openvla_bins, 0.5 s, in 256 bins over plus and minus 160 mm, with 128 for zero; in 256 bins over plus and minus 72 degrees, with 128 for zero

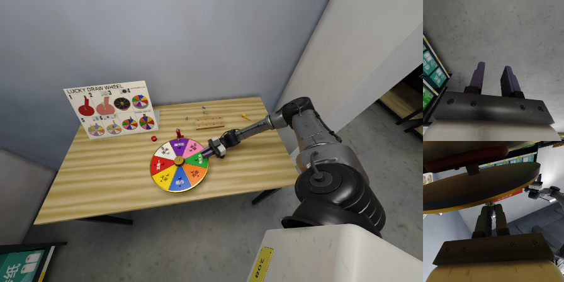R -38 67 725, -86 46 -21, 50 72 -48, 12. L -351 497 331, 0 55 83, 100 6 -3, 34. Base. Head -56 57. Camera 738, 0 -55 -83

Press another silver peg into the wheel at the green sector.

129 133 134 128 128 128 1 128 128 128 128 128 128 92 128 128 128 128 128
